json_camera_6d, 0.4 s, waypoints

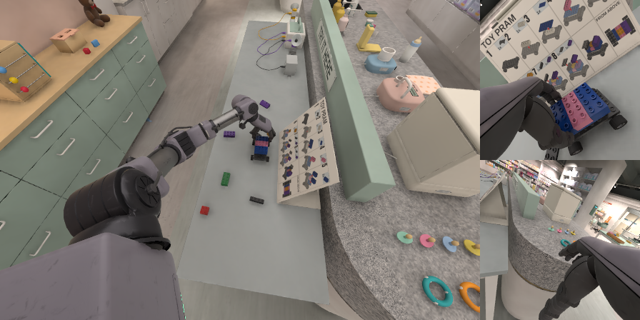R 345 529 348, 1 30 95, 76 -63 19, 96, tips 15 -12 123, 26 105 124, 5 106 125, -16 106 122, -40 102 103. L 111 -106 897, 1 55 84, -99 -10 7, 57, tips 15 -11 124, 24 -84 125, 5 -84 125, -12 -43 56, -28 -40 51. Base. Head 68 57. Camera 770, 0 -54 -84
{"right": {"position": [0.345, 0.529, 0.348], "rotation": [-0.653, -0.720, 0.234, 0.757, -0.625, 0.190], "gripper": 0.096, "thumb": [0.015, -0.012, 0.123], "index": [0.026, 0.105, 0.124], "middle": [0.005, 0.106, 0.125], "ring": [-0.016, 0.106, 0.122], "little": [-0.040, 0.102, 0.103]}, "left": {"position": [0.111, -0.106, 0.897], "rotation": [-0.126, 0.830, -0.544, -0.992, -0.102, 0.073], "gripper": 0.057, "thumb": [0.015, -0.011, 0.124], "index": [0.024, -0.084, 0.125], "middle": [0.005, -0.084, 0.125], "ring": [-0.012, -0.043, 0.056], "little": [-0.028, -0.040, 0.051]}, "base": [0.000, 0.000, 0.000], "head": [1.190, 0.998]}

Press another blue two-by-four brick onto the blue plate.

{"right": {"position": [0.344, 0.530, 0.348], "rotation": [-0.650, -0.722, 0.235, 0.760, -0.621, 0.194], "gripper": 0.096, "thumb": [0.015, -0.012, 0.123], "index": [0.026, 0.105, 0.124], "middle": [0.005, 0.106, 0.125], "ring": [-0.016, 0.106, 0.122], "little": [-0.040, 0.102, 0.103]}, "left": {"position": [0.107, -0.104, 0.899], "rotation": [-0.124, 0.829, -0.545, -0.992, -0.106, 0.064], "gripper": 0.057, "thumb": [0.015, -0.010, 0.124], "index": [0.024, -0.085, 0.125], "middle": [0.005, -0.084, 0.125], "ring": [-0.012, -0.042, 0.056], "little": [-0.027, -0.039, 0.051]}, "base": [0.000, 0.000, 0.000], "head": [1.189, 0.998]}
